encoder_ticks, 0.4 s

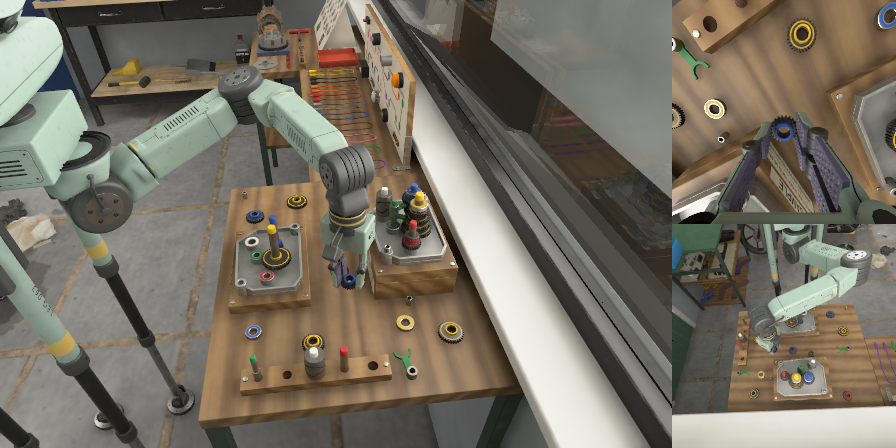R joints -33 107 87 103 73 88 53, 693 -166 79, 1 0 -100, -84 54 -1, 29. Torso joints 618. Base. Camera 602 -745 708, 9 76 -65, 99 -15 -3
1667,3262,3042,3215,2883,3054,2655,29,618,0,0,2048

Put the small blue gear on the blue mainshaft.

1543,3299,2926,3312,2806,3117,2593,19,617,0,0,2048
